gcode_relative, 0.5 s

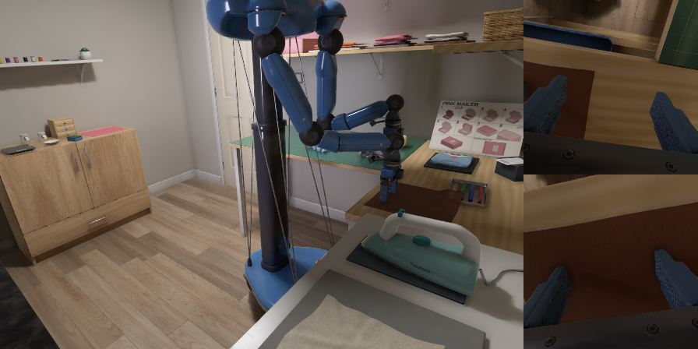R 444 71 818, 0 0 -100, -1 100 0, 94. L 365 282 930, 0 0 -100, 0 100 0, 94. Base. Camera 831 -1129 1380, -63 69 -36, 76 65 -6

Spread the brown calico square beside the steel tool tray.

T1 G91 G1 X0.2 Y0.1 Z-2.3
